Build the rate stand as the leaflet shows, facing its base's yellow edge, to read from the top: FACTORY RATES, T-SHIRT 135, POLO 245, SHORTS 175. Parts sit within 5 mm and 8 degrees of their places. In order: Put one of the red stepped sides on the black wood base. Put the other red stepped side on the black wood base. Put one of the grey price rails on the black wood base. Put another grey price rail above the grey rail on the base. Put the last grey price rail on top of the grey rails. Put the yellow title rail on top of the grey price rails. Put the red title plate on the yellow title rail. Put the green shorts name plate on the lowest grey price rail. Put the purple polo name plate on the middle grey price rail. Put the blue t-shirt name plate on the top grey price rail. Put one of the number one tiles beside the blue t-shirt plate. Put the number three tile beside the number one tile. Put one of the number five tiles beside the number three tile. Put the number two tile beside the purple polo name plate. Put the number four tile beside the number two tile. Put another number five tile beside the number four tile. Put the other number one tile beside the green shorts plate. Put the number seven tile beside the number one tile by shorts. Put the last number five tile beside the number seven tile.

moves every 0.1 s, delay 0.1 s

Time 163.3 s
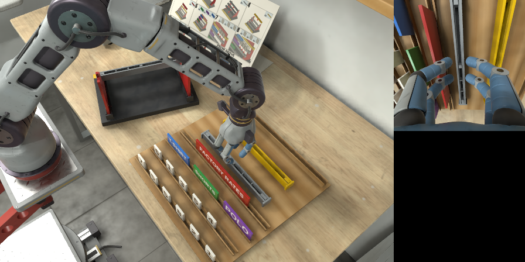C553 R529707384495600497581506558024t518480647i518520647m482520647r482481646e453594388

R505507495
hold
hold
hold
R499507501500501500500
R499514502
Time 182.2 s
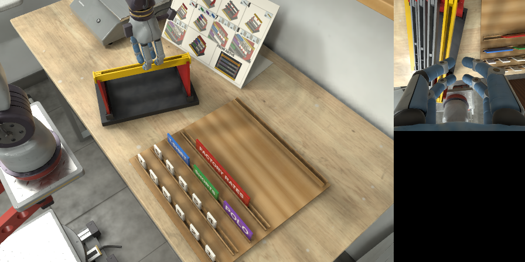C553 R471663432500600501558501418014t518485646i518514646m482515646r482485646e392566396

R523507474500481499500
R522509474500481499500i500501500
R521510474499480500500
R521511475499480500500
R522512475500481500500
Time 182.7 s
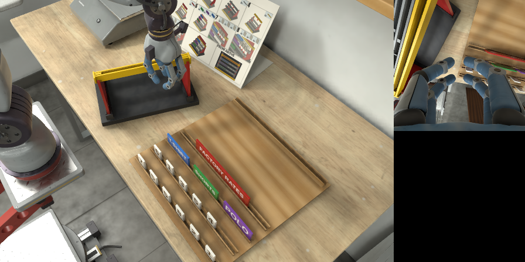C553 R483668417500600501583500444016t518484647i518516647m482515646r482484646e401567396

R521513475500481500500
R521513475499481499500
R521514476499481499500
R521515476500481500500
R520515476500480500500
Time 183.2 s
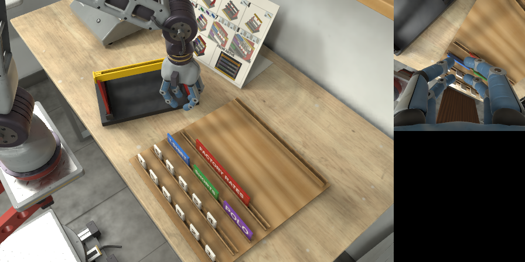C553 R495675404500600500597500477016t518484647i518516647m482515646r482484646e412570394

R520515476500480500500
R520516477499481500500
R520517477499481499500
R520517477500481499500
R520518477500481500500
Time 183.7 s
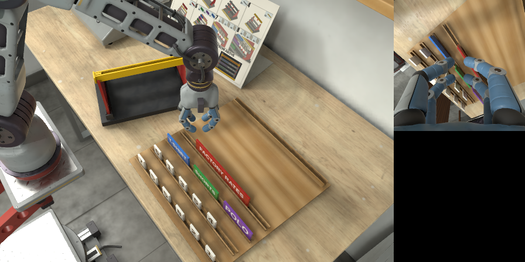C553 R506684391500600500599500513016t518484647i518516647m482515646r482484646e425575390

R519519477500481500500
R518520478500481500500
R518520479500481500500
R517522480499481499500
R514522483499484499500
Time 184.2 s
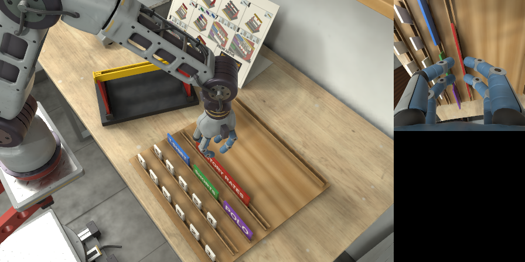C553 R516694379499600500588500547016t518484647i518516647m482515646r482484646e437582385

R510522488500490500500
R507516492500495500500
R503508497
hold
hold
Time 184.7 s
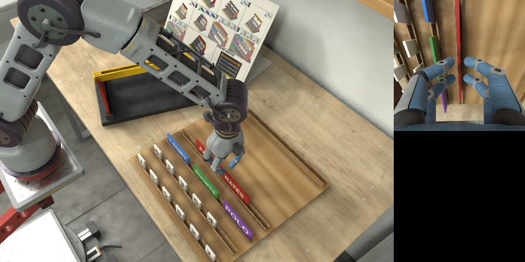C553 R520702375500600500581500559016t518484647i518516647m482515646r482484646e443586383

hold
R499507501
R498513501500499499500
R499516501
R499513501
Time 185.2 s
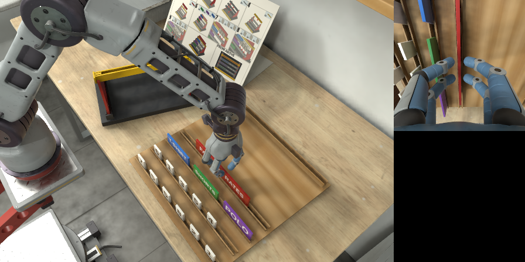C553 R520707375501600500580500559016t518484647i518516647m482515646r482484646e444587383

R500513501
R500512500
R500508500
hold
hold
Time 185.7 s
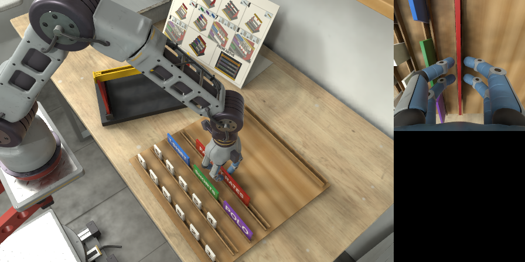C553 R520711375501600500580500559016t518484647i518516647m482515646r482484646e446589383

Rt500502500i500498500m500499500r500501500
Rt500505500i500495500m500496500r500505500
Ri500495500
Rt500505500i500495500m500496500r500505500
Rt500505500i500495500m500496500r500505500
Rt500505500i500495500m500496500r500505500
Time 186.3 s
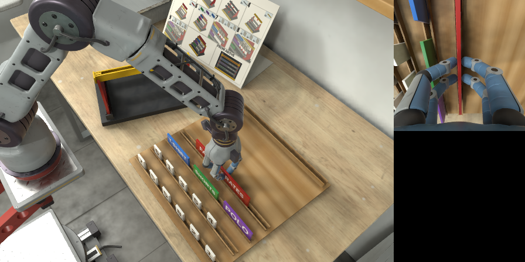C553 R520711375501600500580500559004t518491647i518511647m482511646r482490647e446589383

Rt500499500i500499500m500495500r500505500
Rt500506497i500489495m500491496r500509496
Rt500514493i500480489m500482490r500518490
Rt500519490i500473485m500475486r500526485
Rr500525485
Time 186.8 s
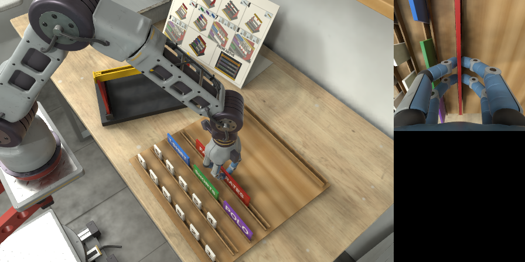C553 R520711375501600500580500559000t518493646i518509646m482509646r482492646e446589383

Ri500475486m500477487r500524486
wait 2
R500489500500501500500
R499477501500502500500
R496469504500507500500
R493469509500514500500
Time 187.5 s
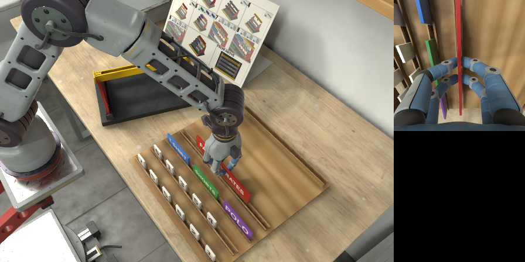C553 R519703376501600500583500555000t518493646i518509646m482509646r482493646e442586384

R489469513500518500500
R486472516501519500500
R484474519501519500500
R483475521500519500500
R482477521500519500500
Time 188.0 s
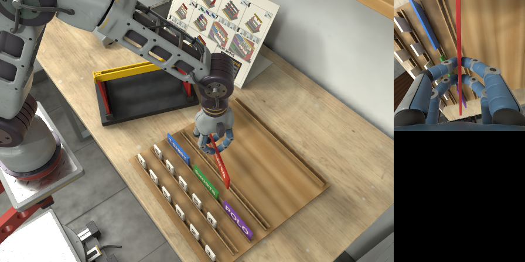C553 R511688385501600500597499524000t518493646i518509646m482509646r482493646e429577388

R481478521500519500500
R480480523501519500500
R480480524501519500500
R480481523500519500500
R480482523500519500500
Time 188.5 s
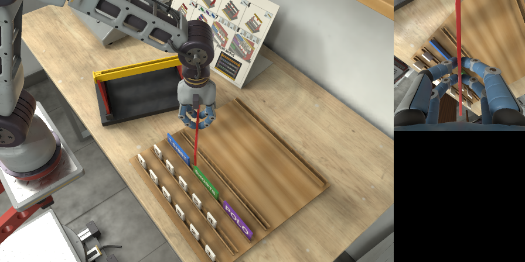C553 R501677397502600500599498488000t518493646i518509646m482509646r482493646e416571392

R480483524501520500500
R479483524501520500500
R479484525501519501500
R479484525501519501500
R479486525501519500500
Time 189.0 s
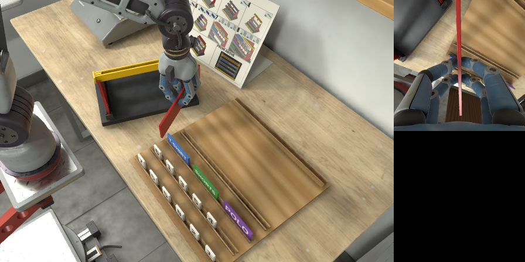C553 R489669410502600500588499453000t518493646i518509646m482509646r482493646e403568395

R478486525500519500500
R478486525500519500500
R478487526501519500500
R478488526501520500500
R478489526501520500500
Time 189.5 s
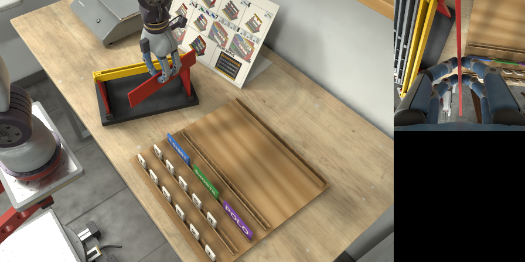C553 R477661424503600500566498425000t518493646i518509646m482509646r482493646e392566395

R477490526501519500500
R477491526501519500500
R478494526501519500500
R479497524501517500500
R483503520501512501500
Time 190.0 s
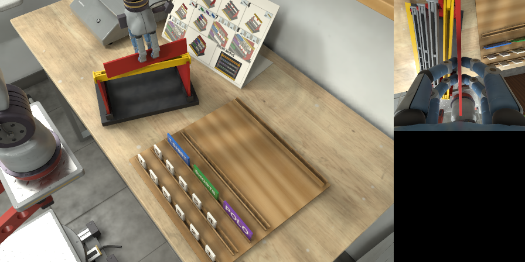C553 R465658438503600500536499407000t518493646i518509646m482509646r482493646e385565394

R488508515501507501500
R494507508500503500500
hold
hold
hold
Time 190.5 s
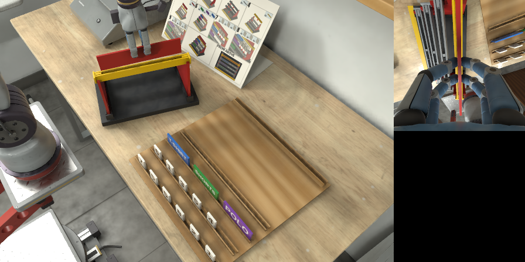C553 R462660442503600500530499405000t518493646i518509646m482509646r482493646e385565394

hold
R500503501
R501506502
R501508502500501499500
R500508501
R498506499500500500500
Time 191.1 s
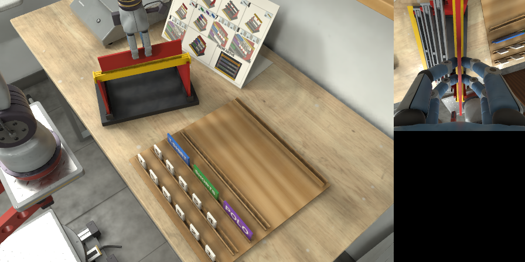C553 R462663443504600500529499404000t518493646i518509646m482509646r482493646e386565395

R497504499
R498503499500500501500
R500504500499500502500
R501505500499500502500
R502505501
